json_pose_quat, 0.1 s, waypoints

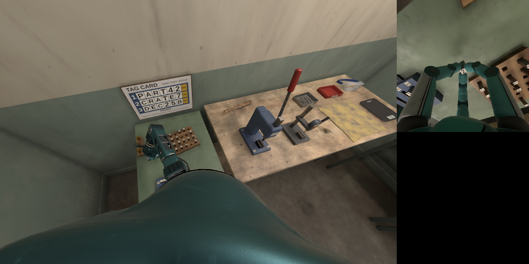R 394 314 60, 5 2 -100, 83 -56 3, 10, tips 0 -14 152, 11 7 152, -12 7 152. Base. Camera 99 9 858, 53 7 -84, 12 -99 0
{"arm": {"position": [0.394, 0.314, 0.060], "rotation": [0.001, 0.884, 0.467, 0.027], "gripper": 0.010, "thumb": [0.000, -0.014, 0.152], "index": [0.011, 0.007, 0.152], "middle": [-0.012, 0.007, 0.152]}, "base": [0.000, 0.000, 0.000]}

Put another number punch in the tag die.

{"arm": {"position": [0.389, 0.309, 0.092], "rotation": [0.001, 0.884, 0.467, 0.026], "gripper": 0.000, "thumb": [0.000, -0.007, 0.149], "index": [0.003, 0.002, 0.148], "middle": [-0.004, 0.002, 0.148]}}
